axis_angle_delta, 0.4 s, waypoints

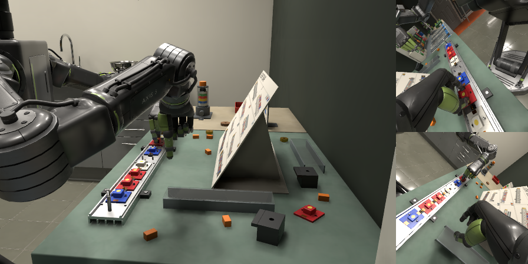R 398 -203 129, 0 -1 -100, 18 98 -1, 15, tips 15 25 124, 15 68 125, 7 43 74, -10 40 66, -21 39 60. L 404 153 50, -1 0 -100, 36 93 0, 7, tips 16 -32 124, 16 -62 125, 6 -45 63, -10 -42 56, -22 -42 51. Base. Camera 306 -889 368, 22 94 -28, 97 -22 0

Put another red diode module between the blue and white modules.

right position: 0.0 0.0 0.0; rotation: -0.73 -0.68 -0.09 0.1; gripper: 1.5; thumb: 0.0 0.0 0.0; index: 0.0 0.0 0.0; middle: 0.0 0.0 0.0; ring: 0.0 0.0 0.0; little: 0.0 0.0 0.0
left position: -0.2 0.0 -0.4; gripper: 0.0; thumb: 0.3 -3.1 -1.4; index: 0.6 3.1 -1.5; middle: 0.0 0.0 0.0; ring: 0.0 0.0 0.0; little: 0.0 0.0 0.0
base: 0.0 0.0 0.0
